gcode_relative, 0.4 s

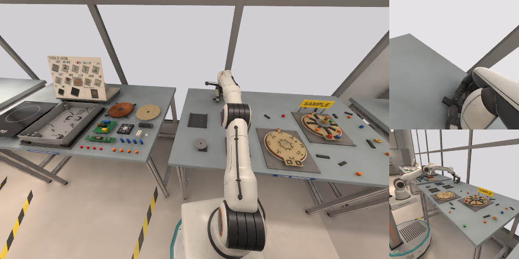R 916 -174 -2, 0 0 -100, 95 -30 0, 0, tips 25 50 154, 26 81 156, 9 62 99, -14 57 89, -30 57 80. Base. Head -8 47. Camera 22 145 631, 67 -10 -73, -14 -99 0

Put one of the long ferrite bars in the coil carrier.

G91 G1 X-35.7 Y-14.2 Z21.6
M100 (middle) 0.1 0.0 -4.6
M100 (ring) 0.2 1.1 -5.0
M100 (little) -0.5 1.1 -2.7
